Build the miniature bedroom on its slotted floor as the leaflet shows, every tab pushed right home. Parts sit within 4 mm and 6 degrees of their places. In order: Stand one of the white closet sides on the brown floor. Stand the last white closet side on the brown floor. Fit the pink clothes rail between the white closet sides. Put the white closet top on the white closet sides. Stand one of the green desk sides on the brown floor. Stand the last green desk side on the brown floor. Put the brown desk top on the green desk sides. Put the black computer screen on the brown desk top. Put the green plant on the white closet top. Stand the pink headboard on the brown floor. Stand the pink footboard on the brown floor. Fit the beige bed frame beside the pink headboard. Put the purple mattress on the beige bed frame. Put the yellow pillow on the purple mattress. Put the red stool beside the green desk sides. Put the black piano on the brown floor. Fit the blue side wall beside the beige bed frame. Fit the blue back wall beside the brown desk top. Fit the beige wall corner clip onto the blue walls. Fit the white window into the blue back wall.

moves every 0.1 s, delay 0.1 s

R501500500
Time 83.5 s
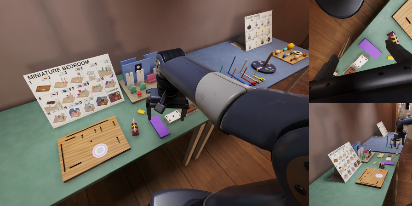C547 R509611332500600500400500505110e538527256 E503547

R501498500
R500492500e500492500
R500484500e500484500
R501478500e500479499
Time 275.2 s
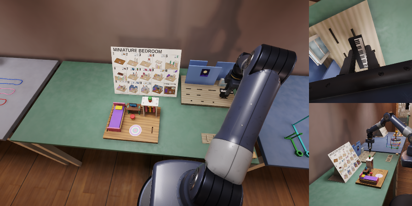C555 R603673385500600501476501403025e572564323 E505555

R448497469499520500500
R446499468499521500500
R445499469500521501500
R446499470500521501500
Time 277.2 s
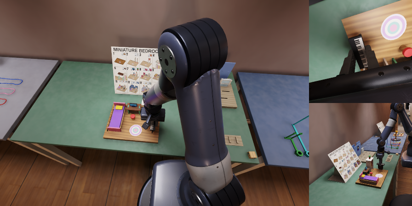C555 R495677335499600500400499510025e514541303 E505555

hold
hold
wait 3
R502500500
hold
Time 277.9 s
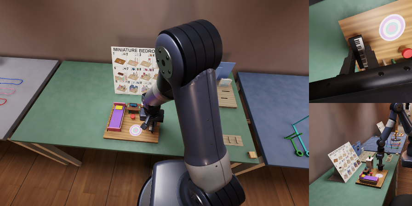C555 R495678335499600500400499510025e513542303 E505555

hold
R501499499
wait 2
R501500499
R501502498
R501503498
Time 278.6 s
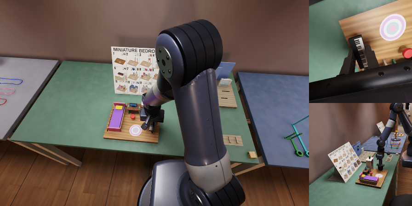C555 R495678335499600500400499510025e513542304 E505555

R501503499
R501504499
R501505500
R501506500
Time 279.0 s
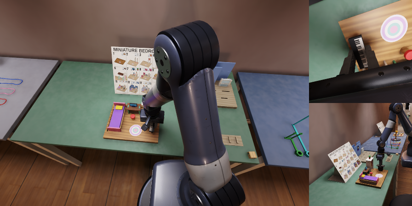C555 R495680335499600500400499510025e512543305 E505555

R501507500
R501506500
R501505500
R501503500
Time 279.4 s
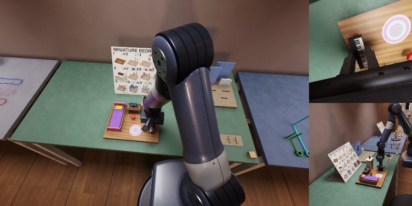C555 R495683335499600500400499510025e511545307 E505555

hold
hold
R501501500500500500510
R501500500500500500509
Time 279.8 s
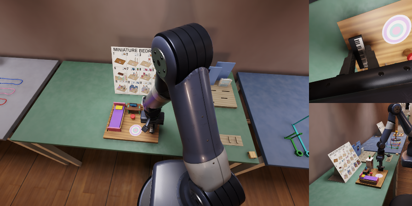C555 R495683335499600500400499510026e511545307 E505555

R501499500
hold
R500497499
R500494499
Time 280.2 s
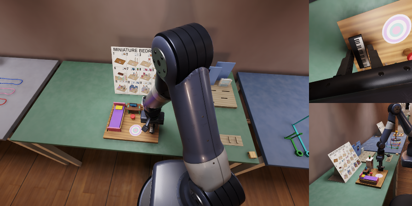C555 R495683335499600500400499510034e511545307 E505555

R501486499
R502477499
R501469499
R501465499
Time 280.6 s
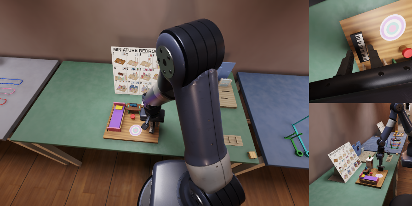C555 R495673334499600500400499510034e515539300 E505555

R501463499
R501463500
R501463500
R501464500
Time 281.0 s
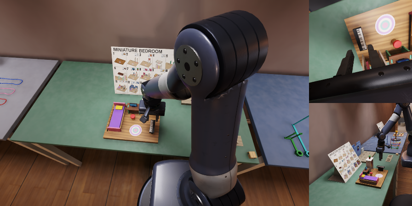C555 R495657335499600500400499510034e522532288 E505555

R501463499
R501466499
R501479500
R501493500
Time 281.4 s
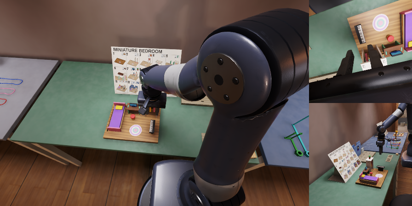C555 R495644335499600500400499510034e527528279 E505555

hold
hold
B501500500
B508502500
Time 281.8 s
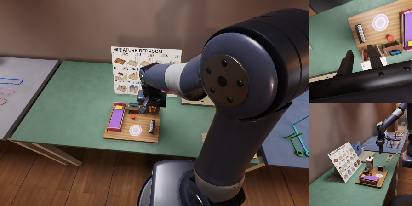C555 R495644335499600500400499510034e527528279 E505555

B521505500
R500500502 B536509500
B547511500
B553512500
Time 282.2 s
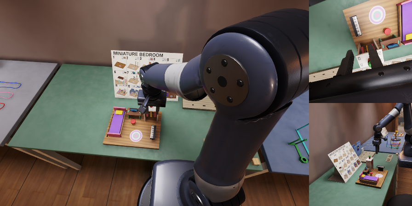C555 R495643335499600500400499510034e527528280 E505555

B554513500
B551512500
B543510500
B531507500
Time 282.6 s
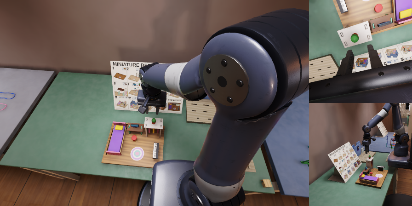C555 R495644334499600500400499510034e527528279 E505555

B516504500
hold
hold
hold
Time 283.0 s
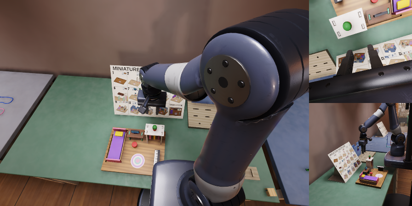C555 R495643334499600500400499510034e527528279 E505555

hold
R508494504500503500483
R517490509500507500500
R532490517500515500500
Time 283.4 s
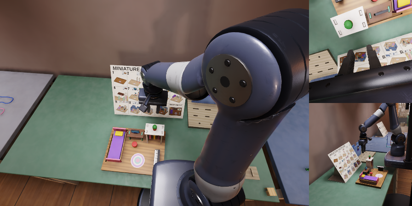C555 R499641337499600500401499515021e528527278 E505555

R546494523500522500500
R554498526500525500500
R557501526500527499500
R558503526500528499500
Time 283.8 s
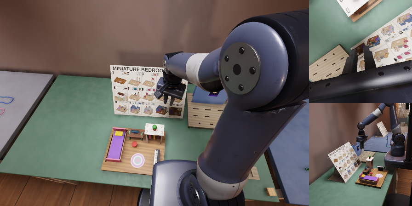C555 R520640348498600500413499549017e534528282 E505555

R559504526500528499500
R559506526500528499500
R558507526500528499500
R558507526500529499500
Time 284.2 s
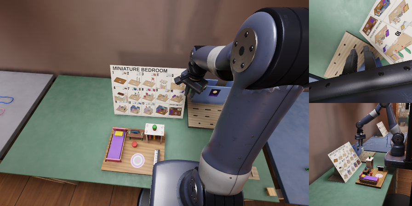C555 R546642359499600500441499581017e542531292 E505555

R559507526500529499500
R558508527500529499500
R555508528500529499500
R548507529500528500500
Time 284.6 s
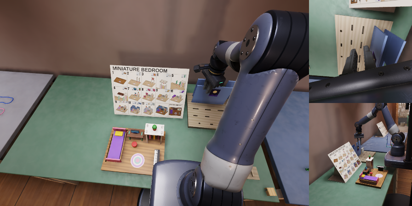C555 R571646371499600499481500598017e553538304 E505555

R539507527501524500500
R526507522501517499500
R513506515500511499500
R505503508
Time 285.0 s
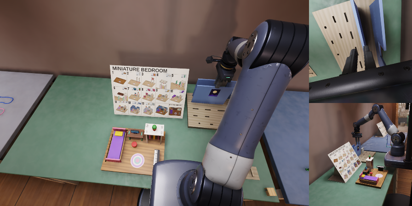C555 R583649380499600499508501600017e559546312 E505555

hold
hold
hold
hold
R499499499500501500500
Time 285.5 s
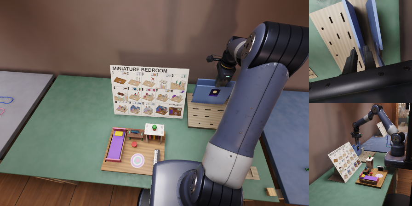C555 R583649381499600500509500600017e559546312 E505555

R499499498
R499499498
hold
hold
hold
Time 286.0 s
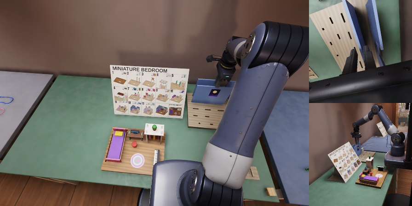C555 R583649381499600500510501599017e559546312 E505555

R500508499
R500517499
R499520499
R499517499
R500514499
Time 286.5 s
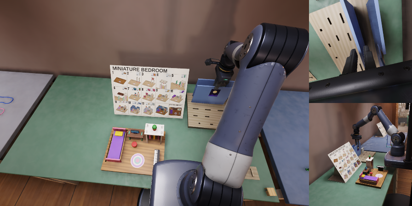C555 R582656381499600499510501599017e560549315 E505555

R500510499
R500505499
hold
hold
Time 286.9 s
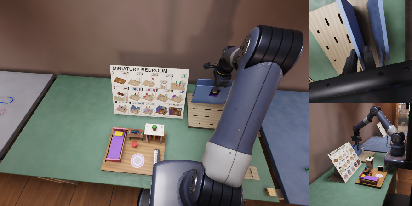C555 R582660381499600500510501599017e560550316 E505555

R500499499501500500483
hold
hold
hold
